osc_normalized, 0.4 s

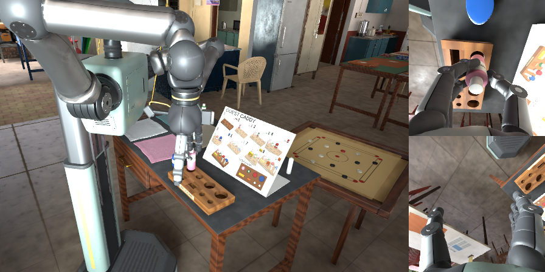R 410 -436 1220, 0 0 -100, 0 100 0, 126, tips 0 -75 145, 23 74 147, 0 74 147, -23 74 147. L 336 95 923, 1 0 -100, 71 71 0, 34, tips 0 26 145, 23 -3 144, 0 -25 147, -23 -16 147. Base. Camera 517 -987 1565, -10 89 -45, 99 13 4

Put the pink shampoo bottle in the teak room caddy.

[-0.001, 0.001, 0.001, 0.000, 0.000, 0.000, -1.00, 0.000, 0.000, 0.000, 0.000, 0.000, 0.000, 0.000, 0.000, 0.000, 0.000, 0.000, 0.000, -0.002, -0.001, -0.009, 0.000, 0.000, 0.000, 0.70, 0.000, 0.000, 0.000, 0.000, 0.000, 0.000, 0.000, 0.000, 0.000, 0.000, 0.000, 0.000, 0.000, 0.000, 0.000]
